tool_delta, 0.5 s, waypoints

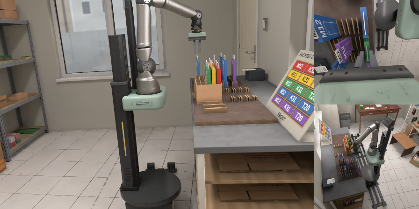R 254 147 1854, 0 100 -1, -99 0 11, 16. Base. Camera 1251, -2 25 97, 100 7 0

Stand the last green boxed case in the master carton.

R481502503500499500500 B500500500
